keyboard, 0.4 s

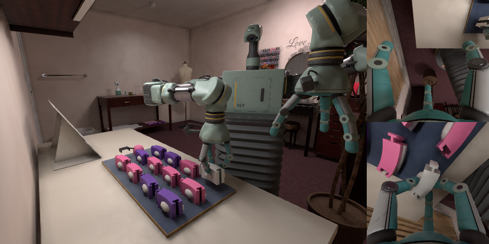R 93 274 540, 0 100 0, 74 0 68, 27, tips 0 -28 146, 14 11 144, -14 11 144. L 299 124 399, 0 100 0, -94 0 35, 142, tips 0 82 147, 71 -41 147, -71 -41 147. Base. Camera 356, 0 22 97, 100 2 0

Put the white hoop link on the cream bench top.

R> a51 r33 w58 q7 x15 index 1 -1 0 middle -1 -1 0
